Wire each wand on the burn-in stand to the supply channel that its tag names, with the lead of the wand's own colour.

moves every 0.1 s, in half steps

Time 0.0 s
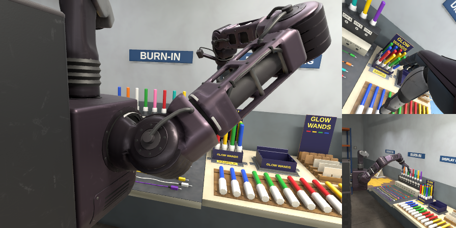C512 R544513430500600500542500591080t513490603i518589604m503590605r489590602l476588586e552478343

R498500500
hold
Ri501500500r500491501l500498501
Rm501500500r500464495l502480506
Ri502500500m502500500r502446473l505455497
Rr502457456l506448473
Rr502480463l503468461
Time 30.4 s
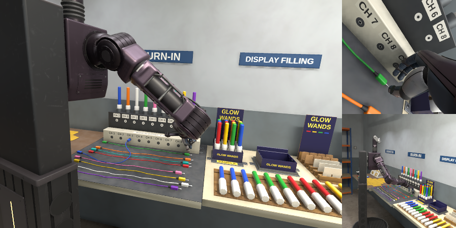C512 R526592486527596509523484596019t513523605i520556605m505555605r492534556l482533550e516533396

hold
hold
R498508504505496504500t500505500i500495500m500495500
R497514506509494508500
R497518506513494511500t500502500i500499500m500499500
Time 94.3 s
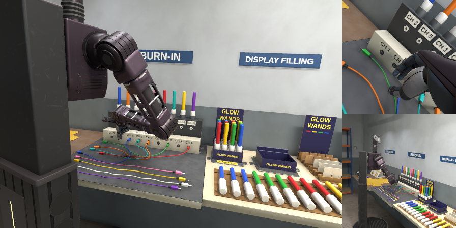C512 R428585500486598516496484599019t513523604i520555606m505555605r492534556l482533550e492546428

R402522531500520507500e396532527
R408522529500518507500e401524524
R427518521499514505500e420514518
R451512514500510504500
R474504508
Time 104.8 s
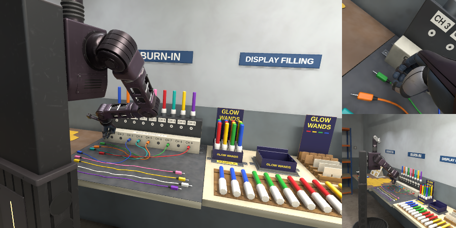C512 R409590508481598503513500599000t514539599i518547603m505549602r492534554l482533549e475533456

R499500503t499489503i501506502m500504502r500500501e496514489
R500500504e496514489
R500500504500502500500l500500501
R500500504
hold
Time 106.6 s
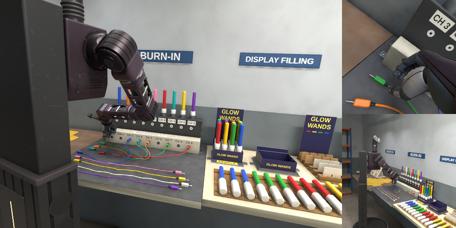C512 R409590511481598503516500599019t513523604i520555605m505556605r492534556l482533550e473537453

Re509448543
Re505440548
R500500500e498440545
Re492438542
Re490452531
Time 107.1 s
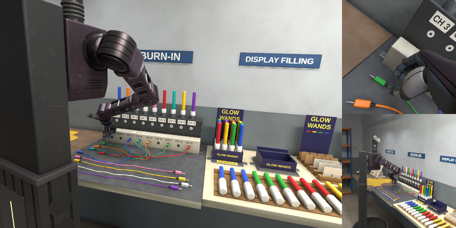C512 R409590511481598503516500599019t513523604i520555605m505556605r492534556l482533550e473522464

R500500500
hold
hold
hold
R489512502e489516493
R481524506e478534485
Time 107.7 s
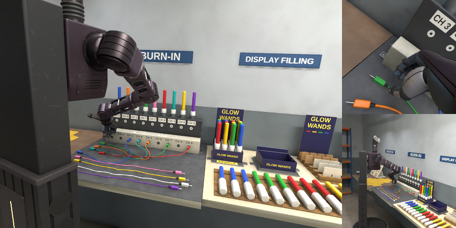C512 R408591511481598503516500599019t513523604i520555605m505556605r492534556l482533550e472520466

R474534508e470544480
R476536507e466544478
R482530505e473534481
R489524501e481526483
R496514500
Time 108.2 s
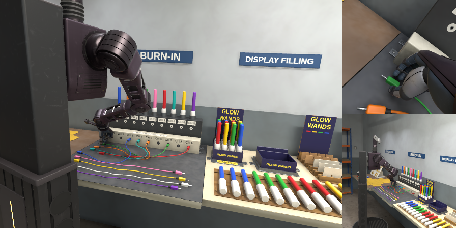C512 R403599513481598503516500599019t513523604i520555605m505556605r492534556l482533550e465530461

hold
hold
Rt500505500i500495500m500496500
hold
Ri500495500m500496500
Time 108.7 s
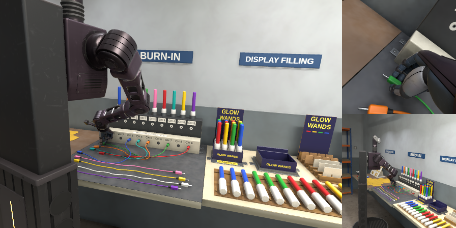C512 R403600513481598503516500599012t513527604i520551606m505552605r492534556l482533550e464530460

Rt500504500i500494500m500496500
Rt500504500i500494500m500496500
Rt500499500i500499499m500495500
Rt500505498i499497498m500499499
Rt501512496i499494498m500497498r500500498l500500498
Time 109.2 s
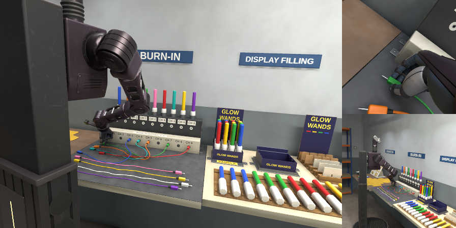C512 R403600513481598503516500599009t513527604i520549605m505549605r492534556l482533550e464530460

Rt502519493i498491497m500494496
Rr500500497
Ri498490496m499492496l501500498
Rt502517494r500500498
Rr500500498l501500498
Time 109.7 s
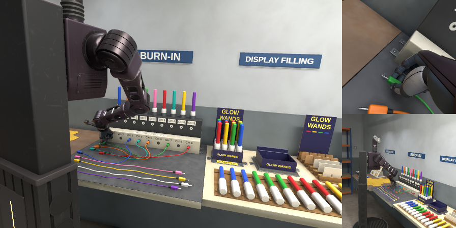C512 R403600513481598503516500599007t512529604i520548605m505549605r492534552l483533547e464530460

Rm500493497r500500498l500500498
hold
R499496498r500500498l500500498
R500478496496504500500e511500499
R502458492490508503500e520502495
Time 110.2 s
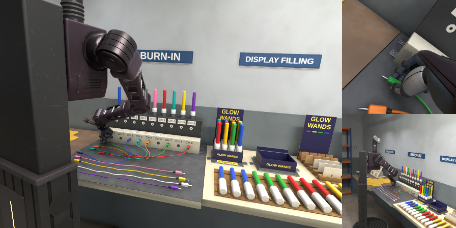C512 R403597512481598501518502598007t512529604i520548605m506549605r492534549l482533544e465530460

R514444485482514508500r500501498l500501499e532504491
R529440481475518512500e540506486
R540452482472520511500e542502490
R547464482472522511500e547484501
R548468484470522512500e551464512
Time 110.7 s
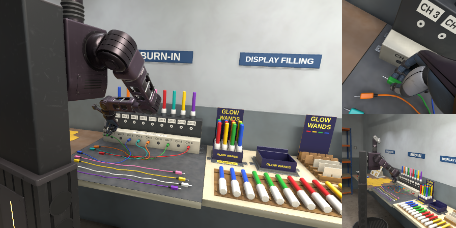C512 R412584507469594484533527590007t512529604i520548605m506550605r492535548l482534544e475530458

R550468483470522512500t503517494r499501499l500501499e553450516
R551470485472522511500e552448514
R549472486472526511500e550446511
R549476488476528511500e546446508
R548478491480530509500e543450503
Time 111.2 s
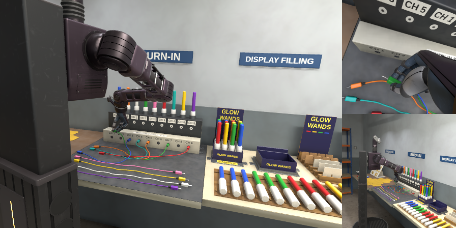C512 R425576503454584472548551572007t512529604i520548605m506549605r491536547l482535543e489517461

R546480496482532508500e539452500
R545482497484534509500e536458498
R541484499488536507500e533470493
R539486500490536506500e531476489
R537490504493536504500e526474492
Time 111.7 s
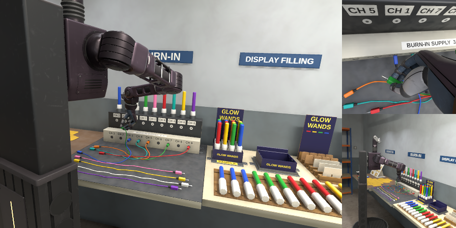C512 R436572503439577479563562547007t512529604i520548605m506549605r491536547l482535543e499507460

R536490507495538503500e523480492
R533492506497538502500
R532492507496536500500
R530494508497536499500
R529494511498538501500
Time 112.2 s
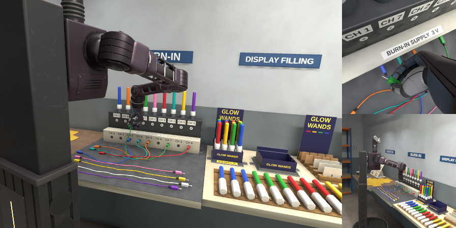C512 R445570506434576499574564520007t512529604i520548605m506549605r491536547l482535543e504504457

R530496508498538501500
R530494508500538500500
R529496511499538498500
R528498516497538499500e502484503
R526500525498538501500e497476511
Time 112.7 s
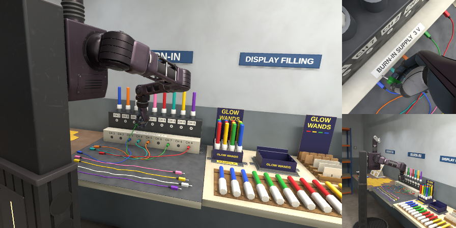C512 R453569510437575519576565495007t513529604i520548605m506549605r491536547l482535543e507504455

R523502533500536500500e493486511
R519506537499528498500e483502514
R513508539500520500500e482506513
R504506523500510500500
R500502507
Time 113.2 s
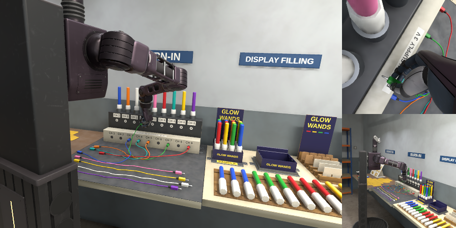C512 R458571519443575532573565477007t513529604i520548605m506549605r491536547l482535543e503503458

hold
hold
Rt504518494i498491497r500501500
hold
R495498499
hold
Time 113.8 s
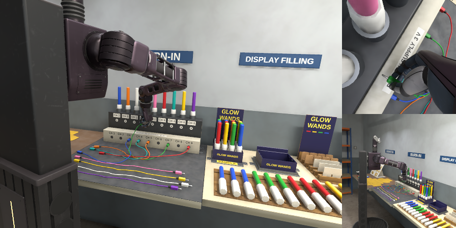C512 R458571519443575532573565477007t514530604i519549606m506550605r491536547l482535543e503503458

hold
Rt502516493i499489495m499492496
hold
R498500501t502519492i498488495m499491496
R500500504504496500500t502521491
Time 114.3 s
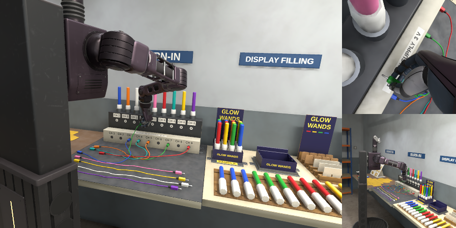C512 R458570519443575532573565477007t514529604i521548605m505549605r491536547l482535543e503503458

R501498511507492500500
R503498514
R503500514
R499500510
hold
